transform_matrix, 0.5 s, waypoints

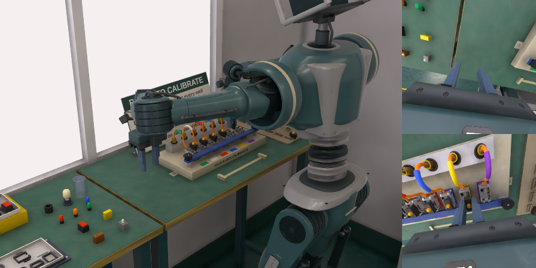R 438 -106 93, 0 0 -100, 0 -100 0, 14. L 365 358 126, 0 0 -100, 2 -100 0, 40. Base. Camera -692 1211 849, 64 -65 -42, -71 -70 0
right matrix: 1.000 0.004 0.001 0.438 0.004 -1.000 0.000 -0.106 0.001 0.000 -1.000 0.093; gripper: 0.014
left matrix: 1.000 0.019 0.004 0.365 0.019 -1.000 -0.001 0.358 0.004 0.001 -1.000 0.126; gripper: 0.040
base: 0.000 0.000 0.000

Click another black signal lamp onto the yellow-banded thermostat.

right matrix: 1.000 0.011 0.003 0.438 0.011 -1.000 -0.004 -0.106 0.003 0.004 -1.000 0.079; gripper: 0.000
left matrix: 1.000 0.017 0.005 0.364 0.017 -1.000 -0.002 0.359 0.004 0.002 -1.000 0.126
